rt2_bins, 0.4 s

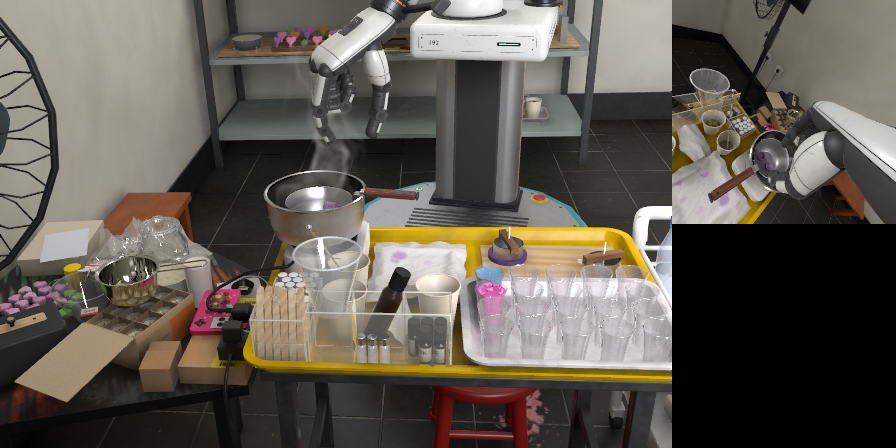R 680 -90 259, 1 1 -100, 60 -80 0, 31, tips 21 30 177, 22 104 178, 9 62 106, -14 57 93, -30 56 84. Base. Camera 1780 273 661, -84 -31 -44, -32 95 -5

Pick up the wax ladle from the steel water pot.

0 128 128 128 128 128 128 17 128 98 127 132 155 127 126 190 181 123 195 191 120 182 183 128 128 128
